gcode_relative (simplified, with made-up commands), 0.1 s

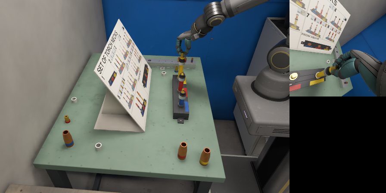R 419 -90 171, -1 1 -100, 70 -71 -2, 7, tips 13 30 104, 20 49 105, 5 49 105. Base. Camera 515 743 627, 6 -76 -64, -100 -8 0

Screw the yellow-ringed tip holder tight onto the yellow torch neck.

G91 G1 X-0.2 Y0.0 Z0.7 A-0.2 B-0.1 C-11.6 S0.0
